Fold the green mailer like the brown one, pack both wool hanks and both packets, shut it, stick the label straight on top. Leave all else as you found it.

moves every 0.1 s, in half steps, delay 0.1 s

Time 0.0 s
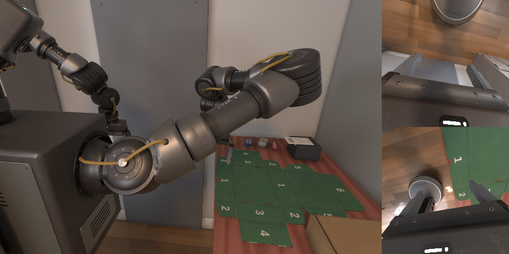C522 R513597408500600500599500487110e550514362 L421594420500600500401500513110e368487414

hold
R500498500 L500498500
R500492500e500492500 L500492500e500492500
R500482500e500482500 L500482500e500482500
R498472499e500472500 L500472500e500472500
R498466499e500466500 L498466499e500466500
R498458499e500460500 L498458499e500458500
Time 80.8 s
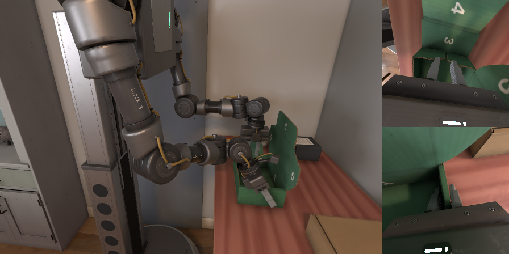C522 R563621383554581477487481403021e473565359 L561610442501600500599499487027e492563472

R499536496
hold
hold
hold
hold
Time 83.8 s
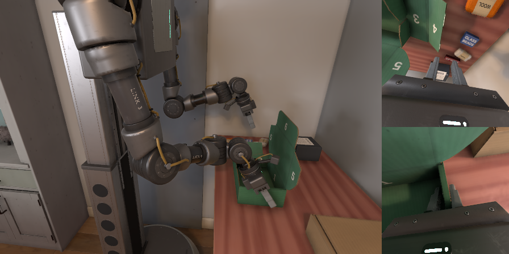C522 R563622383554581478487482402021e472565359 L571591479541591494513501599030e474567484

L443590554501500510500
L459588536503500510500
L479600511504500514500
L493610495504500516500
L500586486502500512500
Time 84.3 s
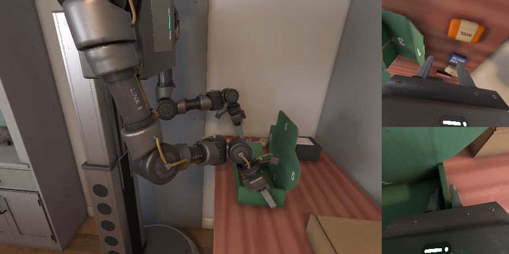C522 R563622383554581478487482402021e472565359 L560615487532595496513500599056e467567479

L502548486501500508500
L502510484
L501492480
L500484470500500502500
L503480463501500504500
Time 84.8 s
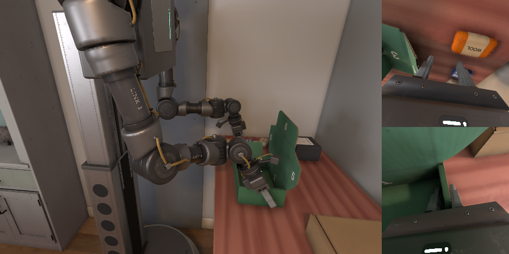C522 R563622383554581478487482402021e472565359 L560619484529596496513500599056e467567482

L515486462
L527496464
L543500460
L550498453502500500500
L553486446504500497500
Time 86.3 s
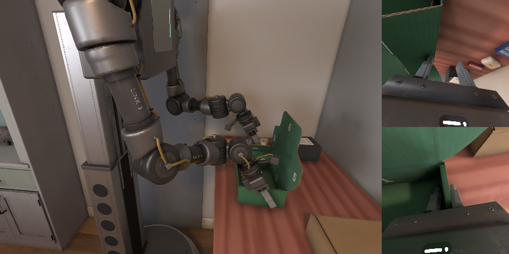C522 R563622383554581477486482403022e472565359 L571601449554584490514503599056e480567496

L501528465491498493500
R500526498 L500534474492500499500
L501534476492502503500
R500526498 L500530470
L499530462499502504500
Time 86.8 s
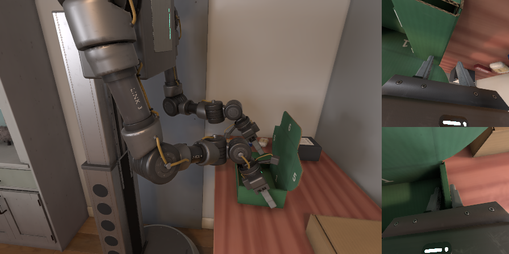C522 R563622383554581477486482403022e472565359 L571607441558580485513509599056e475567490

L498528468503500504500
L499528480505500503500
L502536498513500506500
L506542511517502508500
L506532513515500506500
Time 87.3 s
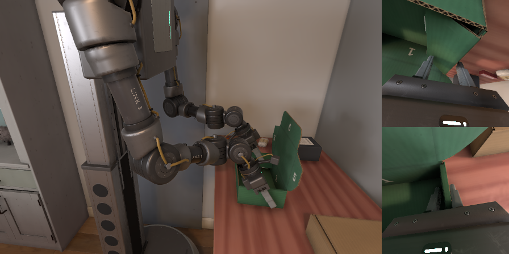C522 R563622383554581477486482403022e472565359 L570612437556582489513504599056e479567488

L505518509
hold
hold
hold
L508510499506504501464
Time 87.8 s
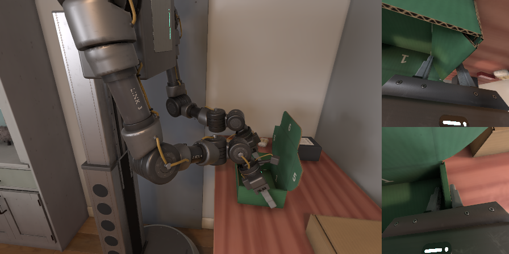C522 R563622383554581477486482403022e472565359 L570615439554584493513500599056e481567488

L512514502512506500500
L517518504518506498500
L517520508520504495500
L516524510522502495500
L518532514523502493500
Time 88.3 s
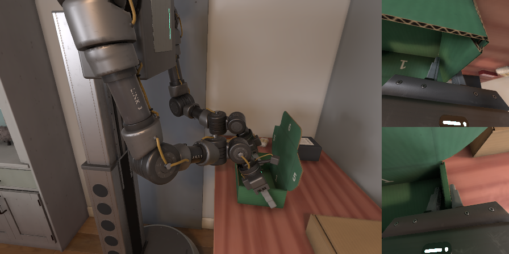C522 R563622383554581477486482403022e473565360 L571617439555583499517490598025e486566488

L518542512519500491500
L517550508511500492495
L515556504503500495500
L510552501500500498500
L508550501
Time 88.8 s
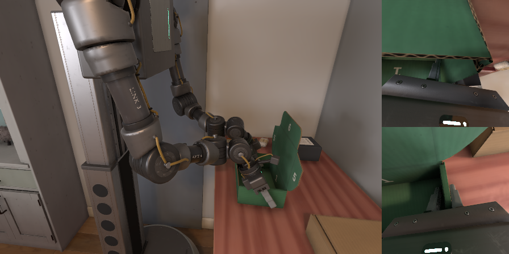C522 R563622383554581477486482403022e473565360 L572620440561579504517482597022e488565488

L506548501
hold
L508544501
hold
hold
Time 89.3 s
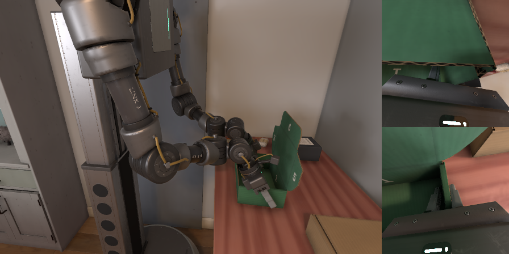C522 R563622383554581477486482403022e473565360 L572621440559580505516482597022e488565487

hold
hold
hold
L508526501504502497492
L506512501506500497500
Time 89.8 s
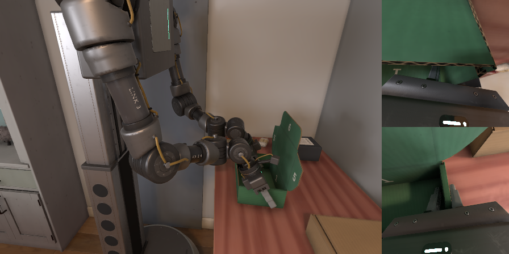C522 R563622383554581477486482403022e473565360 L572621440559581505516482597022e488565487

hold
L506516497
L508520497
L508522497
L506524497506502497507
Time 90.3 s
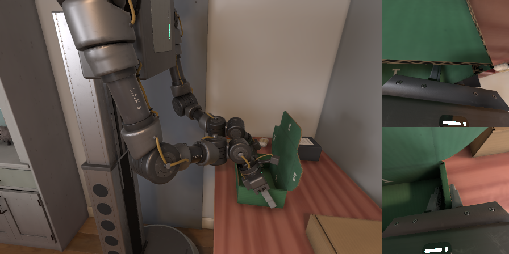C522 R563622383554581477486482403022e473565360 L572621441559581505516482597019e488565487

hold
hold
hold
hold
L506524497504500497510
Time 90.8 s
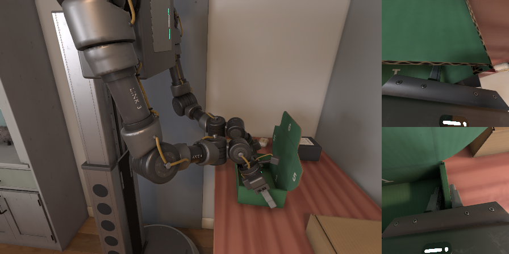C522 R563622383554581477486482403022e473565360 L572621441559581505517481597019e488565488

L506526497504500497504
L508524497
L508526497501498494500
L508530497499498494500
L508534497
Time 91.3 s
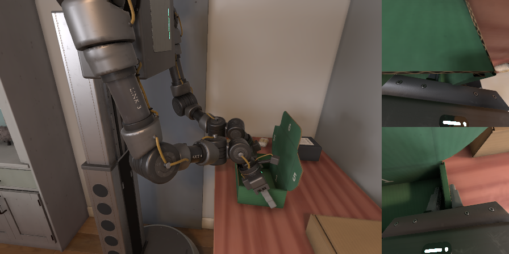C522 R563622383554581477486482403022e473565360 L572622441559581505517481597023e488565487

hold
hold
hold
R500526498497496492518 L508532499501500492517
hold
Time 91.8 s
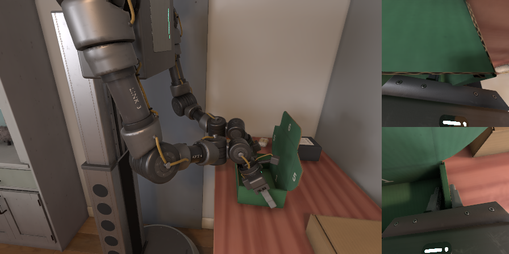C522 R563622383554581477486482403022e473565360 L572622441558582505518482597023e488565487

L508530499501498492500
R500526498495498495500
L508532499
hold
R499518494495502495500 L508522499503498495500
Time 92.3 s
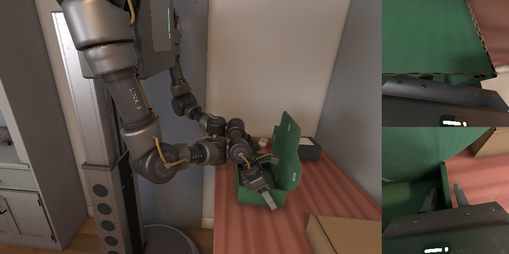C522 R563622383554581478488482402040e473565359 L572622441558581505518482597040e488565487

R499504492496508501500 L508504501506498501500
R495472493505510505500 L506472501501496506500
R494428497521508509500 L502430500489496512500
R490398497533504508500 L496402501482496513500
R483402494533502507500 L489402508480498513500
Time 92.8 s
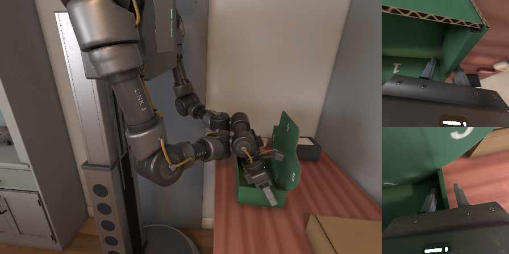C522 R562612382547587485484491402040e474565356 L572612441551586502517487598040e491565489

R470428476525502507500 L494426529485500510500
R457456449517500506500 L500456561493504509500
R438476420511500505500 L509480592499506506500
R424480402510500503500 L512498617503508506500
R415478395508500503500 L510516632505508507500
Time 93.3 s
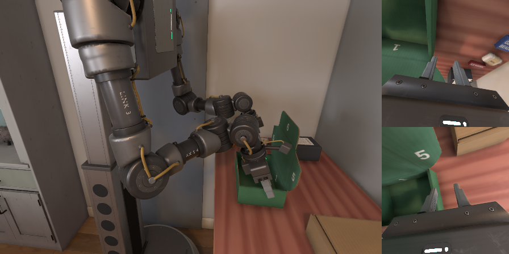C522 R551600369543590498484505401040e460566348 L573601456544590495521495598040e483566493

R413478395508500503500 L506534634507508507500
R431484411506500503500e432506560 L508546634505508509500
R463496451e468502543 L509552624503508510500
R490502483e493500509 L510550620501508510500
Re499500496 L509548612499506508500
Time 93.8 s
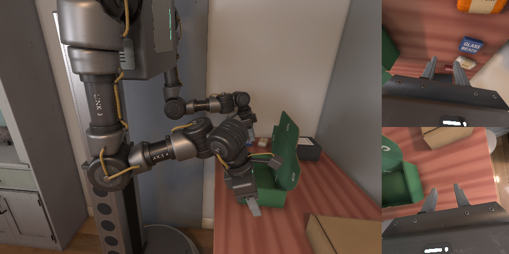C522 R538596353541591503484510402040e446568359 L574611486537593495528494596040e478567477

L506536588499504506500
L503520548501502504500
L502506516
hold
L502500498500500500500
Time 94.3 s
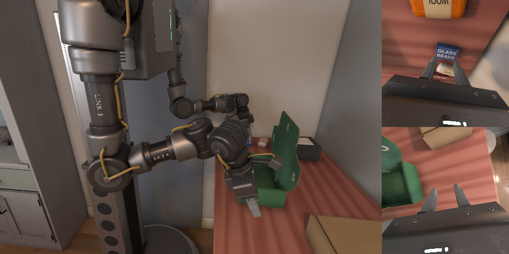C522 R538597353541591502484510402040e446568358 L575615498534594494530495595040e483566475

hold
hold
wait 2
R498498500 L498500500
R496498501 L496498501
R494498501 L494498501
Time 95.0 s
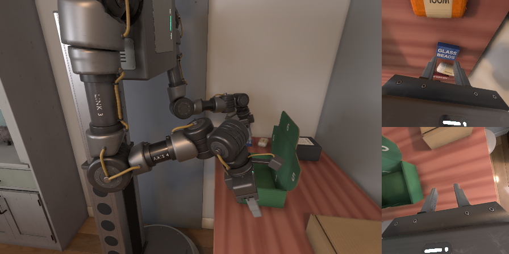C522 R537596353541591502484510402040e445568357 L575615498534594494530495595040e483566475

hold
hold
R500500500
hold
L500504500500500500530
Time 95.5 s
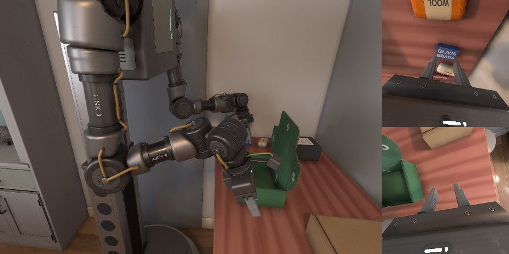C522 R537596353541591502484510402040e445568357 L575615498534594494530495595040e483566475

L503516504500498500500
L503526506
L503532504500498500500
L500532502
L500532500
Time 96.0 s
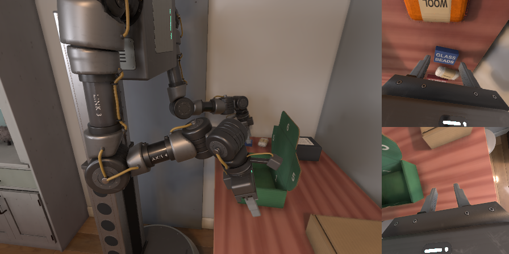C522 R537596353541591502484510402040e445568357 L575621499534594494529495595070e484566474

L500528500
hold
L500506500
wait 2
L498500500500500500497
hold
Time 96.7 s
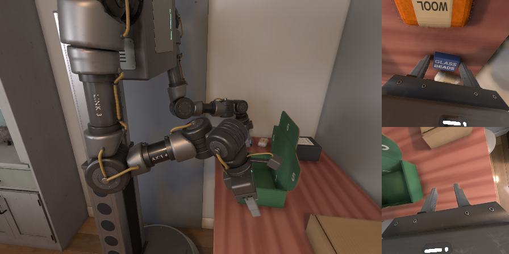C522 R537596353541591502484510402040e445568357 L575624498534594494529495595070e484565474

hold
L500500500500500500497
hold
L500500500500500500497
hold
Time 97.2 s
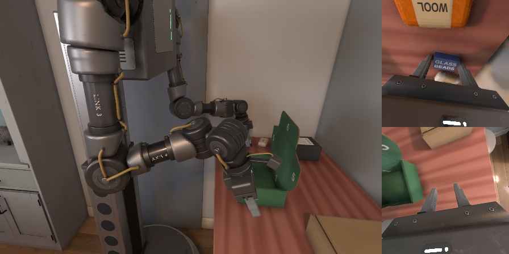C522 R537596353541591502484510402040e445568357 L575624498534594494529495595061e484565474

L500500500500500500497
hold
L500500500500500500497
hold
L500500500500500500497
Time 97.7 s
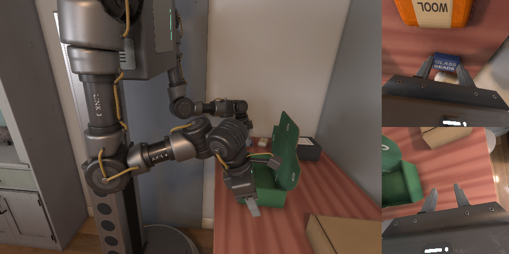C522 R537596353541591502484510402040e445568357 L575624498534594494529495595055e484565474

hold
L500500500500500500497
L500492500
L500468498
L498446486
L493442461500498500500
L486448429498498502500
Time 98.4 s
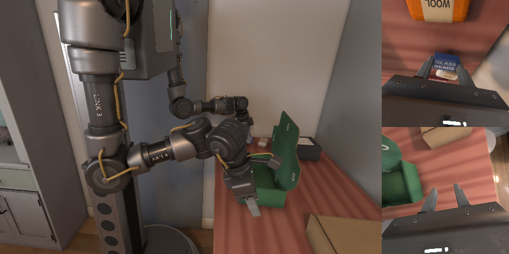C522 R537596353541591502484510402040e445568357 L574615494534594495529495596054e482566475

L480454398498496502500
L477452378496496501500
L476454368496496501500
L479458366496496501500
L485464361498496500500
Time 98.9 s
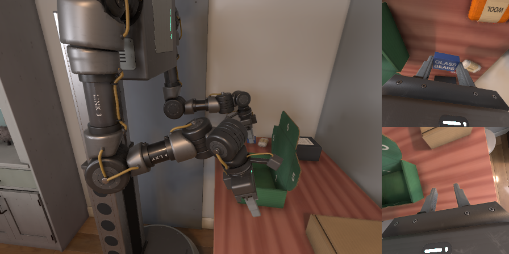C522 R537596353541591502484510402040e445568357 L569605465533594494525497597054e477567487

L491470360498496500500
L501478361500494500500
L511486363502492498500
L522498368503492495500
L528512383505492493500
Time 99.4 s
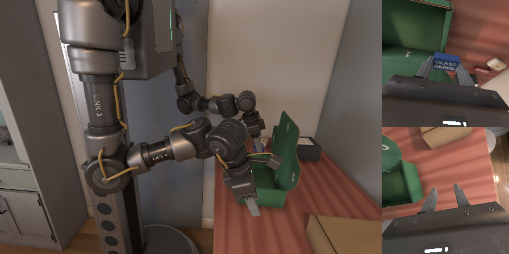C522 R537596353541591502484510402040e445568357 L569602437535594497520495598054e497563491

L527532418505494493500
L518554455505496493500e511492446
L508578483507498495500
L501588494509500495500
L502576502509500493500
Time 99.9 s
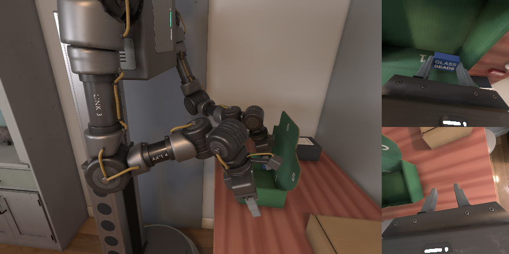C522 R537596353541591502484510402040e445568357 L573615425539592504516488598054e501561478

L502552502509500493500
L502524500
hold
hold
hold
L500500502
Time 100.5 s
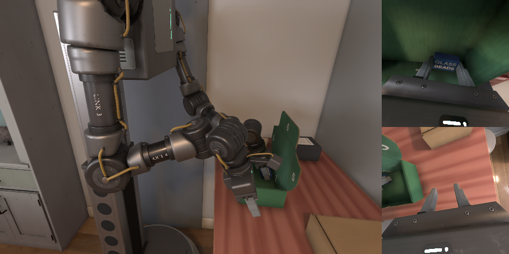C522 R537596353541591502484510402040e445568357 L573622426542590508516484597054e501561476

hold
L500500502
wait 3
L500500500500500500507
hold
hold
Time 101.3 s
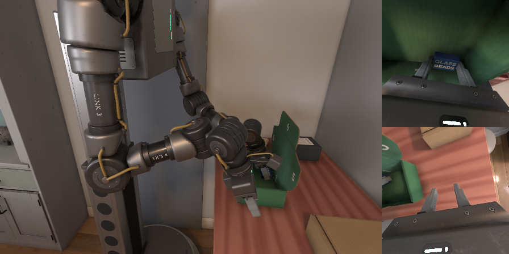C522 R537596353541591502484510402040e445568357 L573622426542590508516484597061e501561477

hold
L500490500
L500464500496500503500
L500434500493500505500
L500412500483500510500
L501412510476496513500
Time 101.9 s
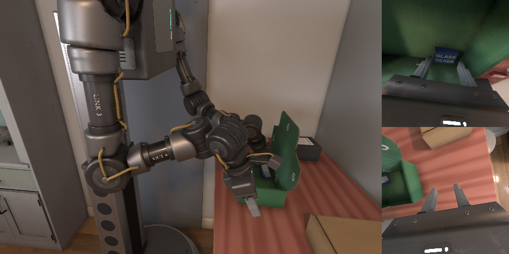C522 R537596353541591502484510402040e445568357 L573614426540591505516487598061e502561480

L498434533477486511500
L492458562482472504500
L489478598488456500500
L489486625490442499500
L499492641490434499500
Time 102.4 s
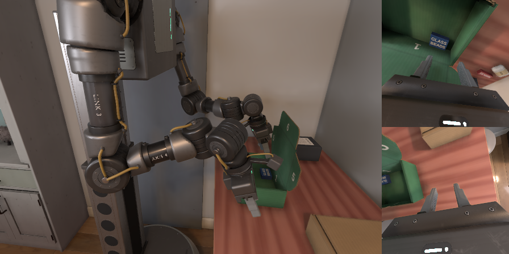C522 R537596353541591502484510402040e445568357 L572601442536593499491504600061e498563492

L513500641488432502500
L535510635488432502500
L557516623488434504500
L576524609489434506500
L588532593489434506500
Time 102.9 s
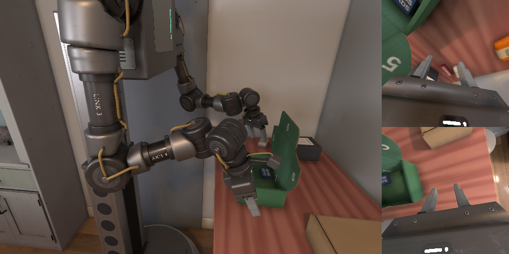C522 R537596353541591502484510402040e445568357 L581603473532595508441513580061e497563496

L595540574491436505500
L601544559493438505500
L601546545493440505500
L591542530495448505500
L556528512496468503500
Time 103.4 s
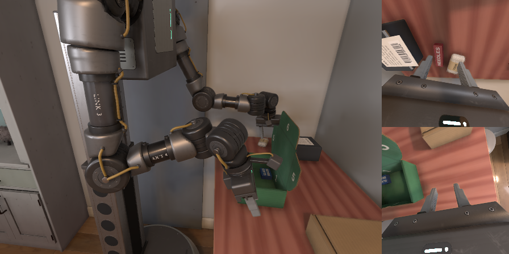C522 R537596353541591502484510402040e445568357 L601612487522597514411514544061e518552478

hold
hold
hold
L506514503500498500480
L507526507500496500500
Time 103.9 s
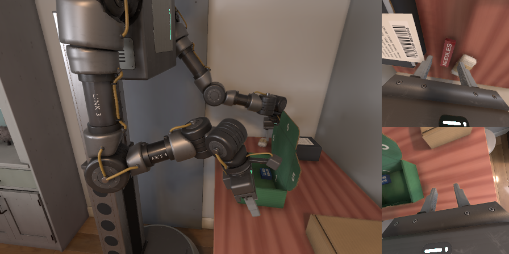C522 R537596353541591502484510402040e445568357 L605614488520597515407514535061e522550477

L509536507
L505546507
L493556509
L503536504
L498518498
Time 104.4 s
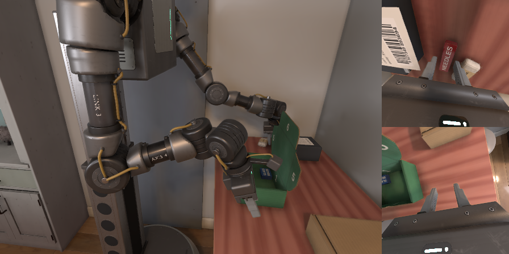C522 R537597353541591502484510402040e445568357 L607622489520597515407514533041e524548476

hold
hold
hold
hold
hold
